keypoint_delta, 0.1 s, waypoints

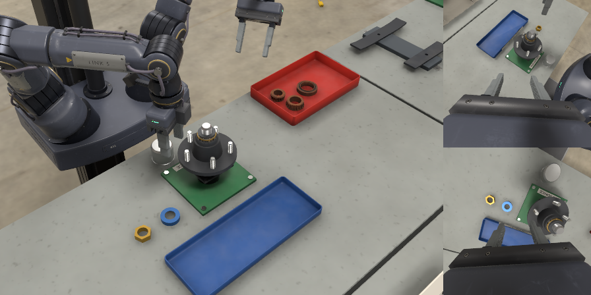R -116 777 800, 0 100 0, 38 0 92, 54. L 71 724 1077, -19 77 -61, -95 0 30, 58. Base. Camera 994, -1 70 71, 100 1 0

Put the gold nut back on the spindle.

R444533433530500498469500500 L500499499500502502500502502 B500501500
